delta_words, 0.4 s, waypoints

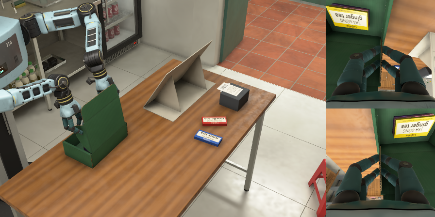R -349 1021 1183, 27 95 -18, 59 -1 81, 0, tips 19 -7 130, 19 5 130, -19 6 130, -19 -6 130. L -234 1020 1373, 29 95 -15, 43 1 90, 0, tips 19 8 130, 19 -4 131, -19 -6 130, -19 6 130. Base. Camera 1984, 0 61 79, 100 0 0

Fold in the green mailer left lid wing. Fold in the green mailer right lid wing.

R left 29 down 24 away 13 tipnear 10 ccw 4 tipright 16t500526482i500463468m500462467r500537468 L left 26 down 23 away 19 tipnear 9 cw 4 tipright 17t500471481i500538467m500538467r500462469 B500500500
